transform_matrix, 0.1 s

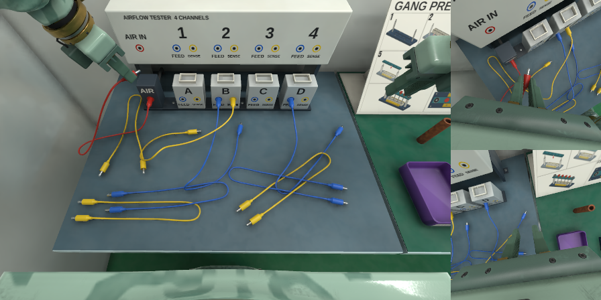R 471 -344 212, 35 0 -94, 0 -100 0, 26. L 533 214 197, 24 -24 -94, -69 -73 1, 12. Base. Head 0 59. Camera 154 0 508, 51 0 -86, 0 -100 0
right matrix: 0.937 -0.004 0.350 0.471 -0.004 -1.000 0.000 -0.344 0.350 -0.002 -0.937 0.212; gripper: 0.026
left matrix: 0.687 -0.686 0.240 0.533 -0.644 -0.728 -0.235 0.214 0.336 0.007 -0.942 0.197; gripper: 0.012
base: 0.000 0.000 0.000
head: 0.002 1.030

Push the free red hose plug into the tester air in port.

right matrix: 0.937 -0.003 0.350 0.471 -0.004 -1.000 0.001 -0.344 0.350 -0.002 -0.937 0.212
left matrix: 0.778 -0.561 0.283 0.547 -0.526 -0.828 -0.193 0.216 0.342 0.001 -0.940 0.200; gripper: 0.000
